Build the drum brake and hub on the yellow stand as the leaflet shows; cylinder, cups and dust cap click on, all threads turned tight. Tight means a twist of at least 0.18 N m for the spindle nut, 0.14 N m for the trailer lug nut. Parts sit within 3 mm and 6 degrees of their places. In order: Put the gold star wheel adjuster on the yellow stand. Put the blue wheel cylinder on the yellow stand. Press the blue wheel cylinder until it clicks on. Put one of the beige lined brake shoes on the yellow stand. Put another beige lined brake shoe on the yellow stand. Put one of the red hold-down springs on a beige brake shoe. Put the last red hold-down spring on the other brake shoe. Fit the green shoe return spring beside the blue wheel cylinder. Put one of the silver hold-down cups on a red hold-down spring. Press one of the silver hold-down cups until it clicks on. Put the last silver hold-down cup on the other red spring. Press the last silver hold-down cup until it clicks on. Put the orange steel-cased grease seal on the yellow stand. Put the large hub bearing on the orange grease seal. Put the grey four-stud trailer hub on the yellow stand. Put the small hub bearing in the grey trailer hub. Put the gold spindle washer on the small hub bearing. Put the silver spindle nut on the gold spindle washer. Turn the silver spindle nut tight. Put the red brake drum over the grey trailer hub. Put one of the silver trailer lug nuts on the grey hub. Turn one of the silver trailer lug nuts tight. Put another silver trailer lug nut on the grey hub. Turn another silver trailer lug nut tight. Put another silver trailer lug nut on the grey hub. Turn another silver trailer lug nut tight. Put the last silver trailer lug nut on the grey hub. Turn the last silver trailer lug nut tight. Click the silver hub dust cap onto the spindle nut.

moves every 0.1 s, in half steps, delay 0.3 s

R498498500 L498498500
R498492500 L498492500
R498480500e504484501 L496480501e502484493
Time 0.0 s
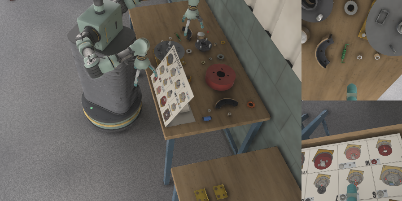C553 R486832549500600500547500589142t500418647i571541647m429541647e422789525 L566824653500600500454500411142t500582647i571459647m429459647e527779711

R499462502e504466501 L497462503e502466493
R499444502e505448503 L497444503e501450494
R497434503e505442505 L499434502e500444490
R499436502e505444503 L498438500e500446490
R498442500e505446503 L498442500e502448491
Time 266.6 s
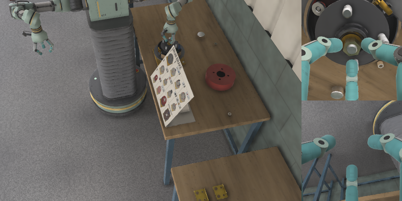C553 R335812584500600500558500582050t500467647i529516647m471517647e293777635 L531839638500600500400500492030t500523647i520488646m480489646e565782699

L501498503500358500500
L499498502498356499500
L499498502498356499500
L499498502498358499500e500504496
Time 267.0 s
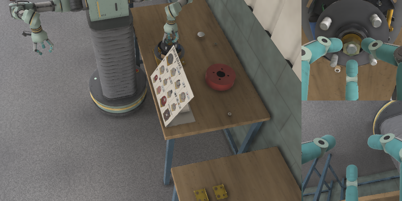C553 R335812584500600500558500582050t500467647i529516647m471517647e293777635 L531839638500600500432501427030t500523647i520488646m480489646e566783699

L501498503500358500500
L501498503500358500500
L501498503500358500500
L499498502498358499500
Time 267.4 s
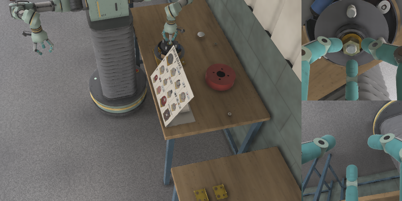C553 R335812584500600500558500582050t500467647i529516647m471517647e293777635 L531839638500600500510500400030t500523647i520488646m480489646e566785699

L499496502498358499500
L499498502500358500500
L499498502500356500500e500502496
L499498502500356500500
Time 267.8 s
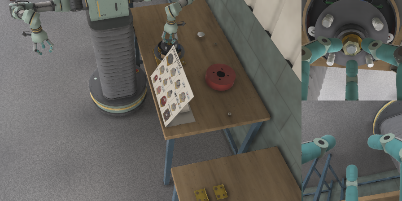C553 R335812584500600500558500582050t500467647i529516647m471517647e293776635 L531840638500600500581500441030t500523647i520488646m480489646e566787699

L499496502498358499500
L501498503500358500500
L501498503500358500500
L501506503500376500500
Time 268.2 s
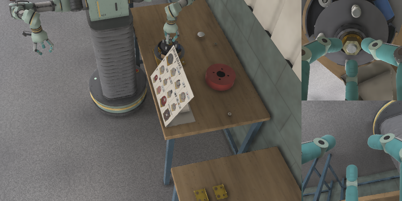C553 R335812584500600500558500582050t500467647i529516647m471517647e293777635 L531839638501600500595499532030t500523647i520488646m480489646e566788698

L499516502498408499500
L499520502498444499500
L499514502500472500500
L501506503
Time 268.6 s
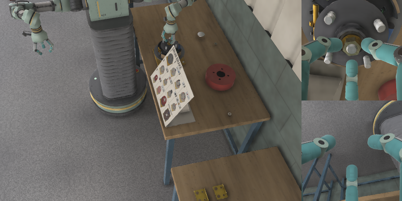C553 R335812584500600500558500582050t500467647i529516647m471517647e293776635 L531840638500600501553499585030t500523647i520488646m480489646e566790698

hold
hold
hold
hold
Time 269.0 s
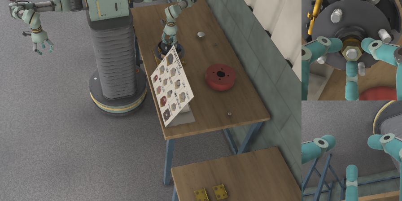C553 R335812584500600500558500582050t500467647i529516647m471517647e293776635 L531843638500600501537499593030t500523647i520488646m480489646e566792698

L499498502500502500500t500496500i497502500m504502500
Lt500495500i496502500
L499498502500506500500t500495500i496502500m504502500
L499498502500508500500t500495500i496503500m504502500
L499496502500520500500t500500499i496503500m504502500
L499498502500538500500t500495497i495503497m506503497
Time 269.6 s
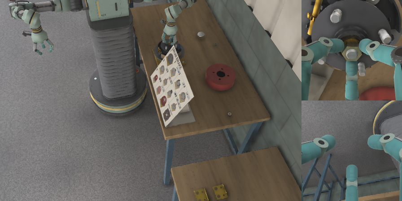C553 R335812584500600500558500582050t500467647i529516647m471517647e293776635 L531843638500600501538499592023t500519647i517490646m483490647e566792698

L499498502500574500500t500484492i483510489m518510489
L501498503499606502500t500475487i473516480m528515480
L501496503499626502500t500473485i471518477m531517477
L499496502500636500500e501484503
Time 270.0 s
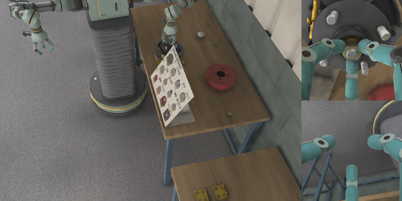C553 R335812584500600500558500582050t500467647i529516647m471517647e293776635 L531843638501600501552499586020t500519646i515491646m484492647e566791698

L499496502500638500500t500476485m530517477
L497496501500640500500i471519477
L499496502500638500500
L499496502500638500500
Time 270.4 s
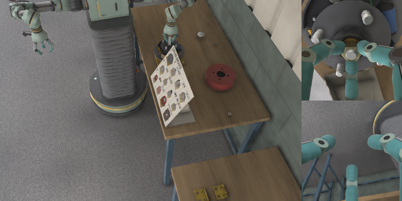C553 R335812584500600500558500582050t500467647i529516647m471517647e293776635 L531843638500600500598500519017t500516646i514490646m485492646e566789699

L499496502500638500500
L499496502500640500500
L499496502500640500500
L499496502500640500500e497484496
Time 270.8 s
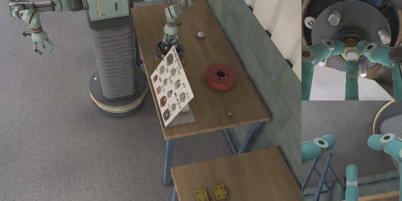C553 R335812584500600500558500582050t500467647i529516647m471517647e293776635 L531843638500600500586500450017t500516646i514490646m485492646e566788699

L499496502500640500500
L499496502500638500500
L499496502500638500500t500476486i472520477m531516477
L499496502500638500500
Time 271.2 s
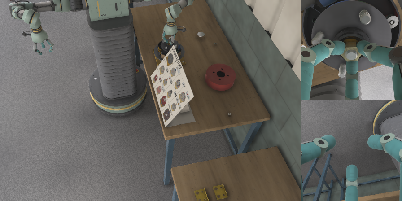C553 R335812584500600500558500582050t500467647i529516647m471517647e293777635 L531843638500600500511500401017t500516646i514490646m485492646e566786699

L499496502500640500500
L499496502500640500500
L499496502500640500500e497484496
L499496502500632500500
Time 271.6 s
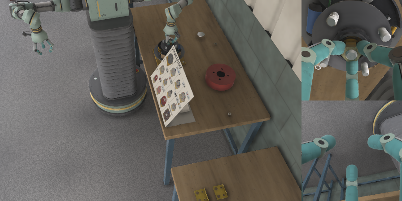C553 R335812584500600500558500582050t500467647i529516647m471517647e293777635 L531843638500600500443500418017t500516646i514490646m485492646e566785699

L499496502500594500500
L499496502500550500500
hold
Li472521477m531515477
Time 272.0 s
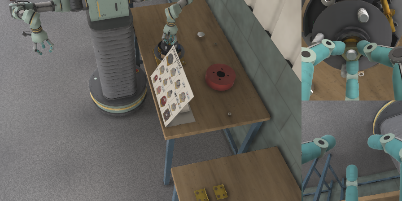C553 R335812584500600500558500582050t500467647i529516647m471517647e293777635 L531843638500600500401500489017t500516646i514490646m485492646e565783699

hold
hold
L499496502500536500500
L499496502500564500500
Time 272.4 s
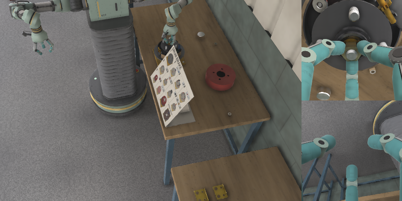C553 R335812584500600500558500582050t500467647i529516647m471517647e293777635 L531843638500600501400500497017t500516646i514490646m485492646e565783699

L499496502500562500500
Li473522477
hold
hold
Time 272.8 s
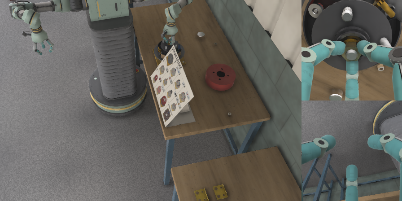C553 R335812584500600500558500582050t500467647i529516647m471517647e293777635 L531843638500600501402500518017t500516646i513490646m485492646e565783699

Li474523477m533513477
hold
L501496503500518500500
L499496502500546500500
L499496502500556500500
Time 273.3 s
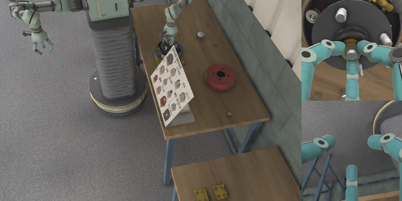C553 R335812584500600500558500582050t500467647i529516647m471517647e293777635 L531843638500600501404500527017t500516646i513490646m485492646e565783699

L499496502500542500500
Li475524477
hold
Lm534511476
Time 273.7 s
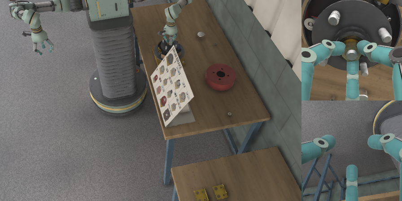C553 R335812584500600500558500582050t500467647i529516647m471517647e293777635 L531843638501600501412500548017t500516646i513490646m484493646e565782699

hold
L501496503499504502500
L501496503499518502500t499476486i476526477
L501496503500532500500
L501496503498530499500
hold
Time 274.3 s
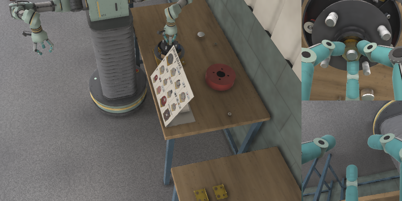C553 R335812584500600500558500582050t500467647i529516647m471517647e293777635 L531843638501600501415500552017t500516646i513490646m484493646e565782699

hold
L499496502500504500500t499476486i476526477m535510476
hold
hold
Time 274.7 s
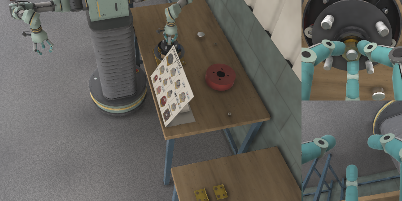C553 R335812584500600500558500582050t500467647i529516647m471517647e293777635 L531843638501600500423500563017t500517646i513490646m484493646e565782699

L501496503500518500500
L501496503500530500500t499476486i477527477m535509476
L501496503500530500500
hold
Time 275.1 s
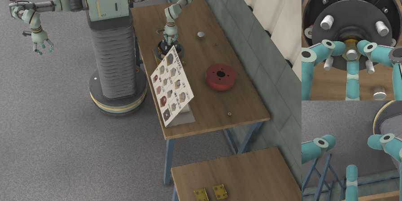C553 R335812584500600500558500582050t500467647i529516647m471517647e293777635 L531843638501600500423500564017t500517646i513490646m484493646e565782699

hold
hold
Lt499476486i477528477m536508476
hold
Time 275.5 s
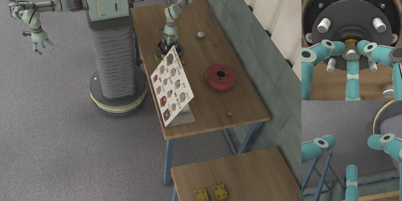C553 R335812584500600500558500582050t500467647i529516647m471517647e293777635 L531843638501600501432500574017t500517646i513490646m484493646e565782699

L499496502500510500500
L499496502500526500500
L499496502500532500500
Lt499476486i477529476
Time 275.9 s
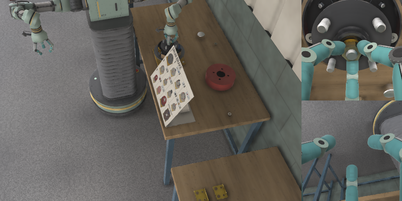C553 R335812584500600500558500582050t500467647i529516647m471517647e293777635 L531843638501600501433500574017t500517646i513490646m485492646e565782699

hold
hold
hold
L499496502500526500500
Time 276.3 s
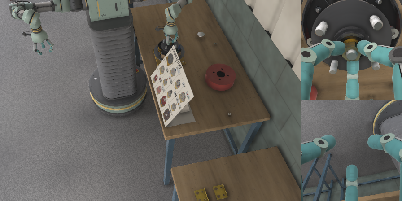C553 R335812584500600500558500582050t500467647i529516647m471517647e293777635 L531843638501600501443500582018t500517646i513490646m484493646e565782699

L499496502500546500500e499490497
L499496502500544500500t499476486i478530476m536507476
Lt499476486m537505476
L501496503499512502500t499475486
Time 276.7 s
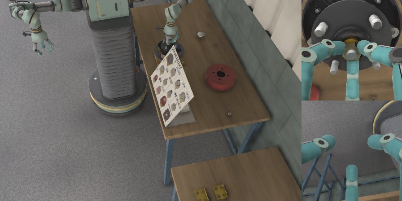C553 R335812584500600500558500582050t500467647i529516647m471517647e293777635 L531843638501600501446500584018t500517646i513490646m484493646e565782699

Lt499475486
Lt499475486m538504476
Lt498475486i478531476
Lt499487494i488518490m521503490
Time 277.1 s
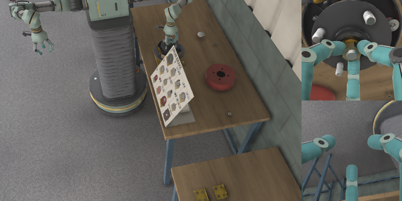C553 R335812584500600500558500582050t500467647i529516647m471517647e293776635 L531843638501600501461500592018t500517646i513490646m484494646e565781699

Lt500501500i499500500m500501500
Lt500501500i501499500m499500500
Lt500502500i502499500m498499500
Lt500503499i503499499m498498499
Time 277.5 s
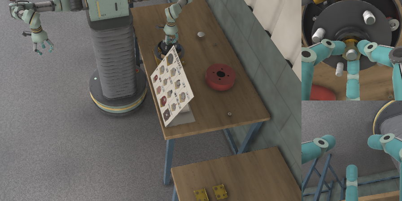C553 R335812584500600500558500582050t500467647i529516647m471517647e293777635 L531843638500600500462500592018t500517646i514490646m484494646e565781699

Lt500503499i503499499m498498499
Lm498498500
Li503500500m499497500
Lt500501501i503500501m499497501
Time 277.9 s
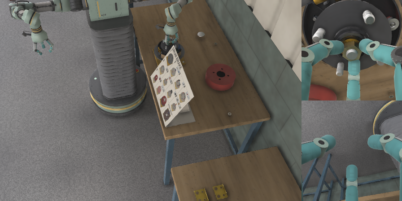C553 R335812584500600500558500582050t500467647i529516647m471517647e293776635 L531843638500600500463500593025t500521647i516488646m481493646e565781699

hold
Lm500498501
Lm500499500
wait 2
L499480502
L499460502
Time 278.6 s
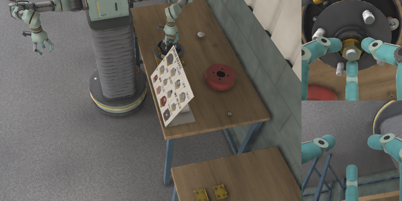C553 R335812584500600500558500582050t500467647i529516647m471517647e293776635 L531843638500600500463500593031t500524647i520488646m479488647e565781699

L499448502
L499452502
L499466502
hold
hold
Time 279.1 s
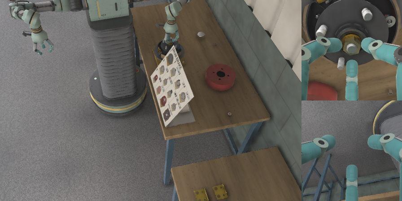C553 R335812584500600500558500582050t500467647i529516647m471517647e293776635 L531837638500600500463500593031t500524647i520488646m479488646e565778700

hold
L501498503
hold
hold
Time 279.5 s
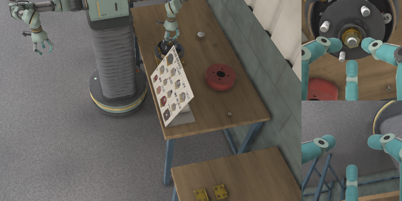C553 R335812584500600500558500582050t500467647i529516647m471517647e293776635 L531834638500600500463500593031t500524647i520488646m479488646e565778700

hold
L501500503
hold
hold
L501498503
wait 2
B503498504
B511491517
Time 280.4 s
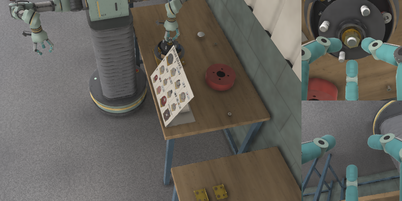C553 R335812584500600500558500582050t500467647i529516647m471517647e293776635 L531834638500600500463500593031t500524647i520488646m479488646e565778700

B522481535
B532473551
B539468561
B542467563
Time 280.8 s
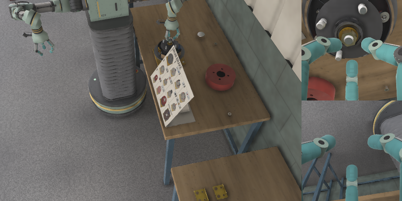C553 R340811576499600499554501584050t500467647i529516647m471517647e294776623 L533834640500600500458500591031t500524647i520488646m479488646e562778701

B539469560
B532474550
B522482536
B511492518
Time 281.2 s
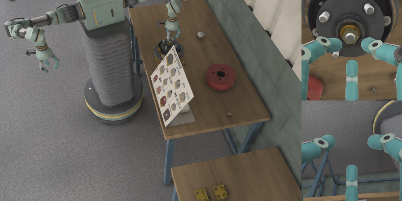C553 R355813540500600501537500593050t500467647i529516647m471517647e303776582 L533834638500600501442499582031t500524647i520488646m479488646e552778707

B506496511
B511492521
B521485539
B530479554
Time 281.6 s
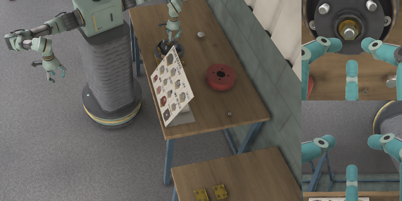C553 R364812530500600500531500595050t500467647i529516647m471517647e308777566 L535834641500600500437500577031t500524647i520488646m479488646e548778711

B536475562
B537474564
B534476559
B527481550
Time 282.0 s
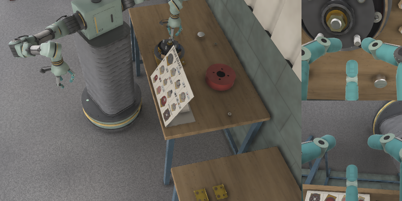C553 R381812515500600499518501598050t500467647i529516647m471517647e319776547 L537834645500600500427500569031t500524647i520488646m479488646e543778713

B519487535
B509494517
B505495511
B510489521
